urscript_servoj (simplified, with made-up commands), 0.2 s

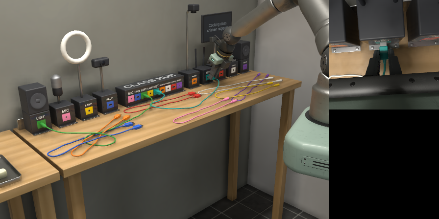R joints 62 60 39 80 -46 28 8, 617 -418 40, 44 -14 -88, -30 -95 0, 15. Torso joints 502. Camera -73 1084 497, 50 -79 -35, -85 -53 -3
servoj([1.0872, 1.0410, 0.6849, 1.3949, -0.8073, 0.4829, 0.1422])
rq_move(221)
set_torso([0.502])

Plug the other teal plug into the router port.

servoj([1.0732, 1.0674, 0.6910, 1.3477, -0.8031, 0.4888, 0.1283])
rq_move(255)
